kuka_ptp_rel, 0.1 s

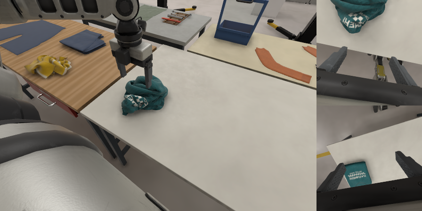R joints 14 141 16 96 -34 109 -163, 269 -340 1368, 0 0 -100, 0 100 0, 110. L joints 118 74 -117 120 97 -86 47, 363 317 1051, -1 0 -100, 6 -100 0, 93. Torso joints 483. Base. Head 35 50. Camera 103 44 1351, 53 37 -77, 57 -82 0

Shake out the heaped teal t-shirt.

L: PTP_REL {A1 -1.07, A2 1.22, A3 -0.51, A4 -0.34, A5 -1.34, A6 0.86, A7 -1.37}
